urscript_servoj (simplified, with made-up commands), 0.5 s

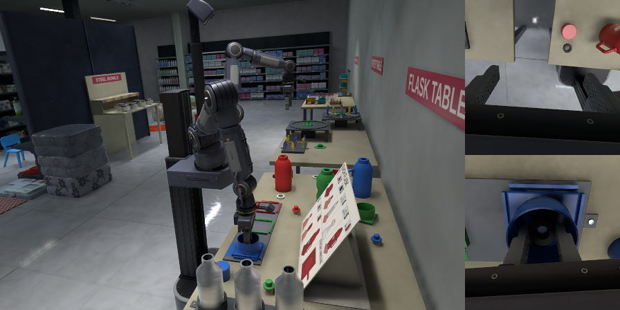R joints 42 43 -8 114 -42 12 -13, 297 -437 47, 0 0 -100, 10 -99 0, 32. L joints 24 -1 -1 100 -19 74 -22, 332 423 401, 0 0 -100, 0 -100 0, 110. Torso joints 583. Base. Camera 572 -1365 690, -30 90 -30, 95 30 -6
right: servoj([0.7265, 0.7444, -0.1424, 1.9870, -0.7295, 0.2070, -0.2213])
right: rq_move(180)
left: servoj([0.4214, -0.0259, -0.0252, 1.7420, -0.3282, 1.2852, -0.3760])
left: rq_move(0)
set_torso([0.583])
set_base([0.000, 0.000, 0.0000])

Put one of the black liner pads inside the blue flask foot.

right: servoj([0.7112, 0.7793, -0.1653, 1.9745, -0.7338, 0.1806, -0.2078])
right: rq_move(186)
set_base([0.000, 0.000, 0.0001])
